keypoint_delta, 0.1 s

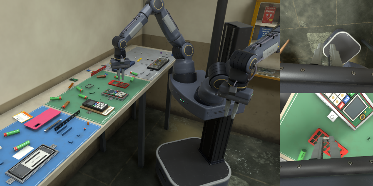R -113 611 1275, 0 100 0, -95 0 -31, 13. L 359 511 745, 0 100 0, -80 0 60, 15. Base. Camera 1535, 0 49 87, 100 -1 0

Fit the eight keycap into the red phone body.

R505504436491499508509499493 L500500500 B500500500
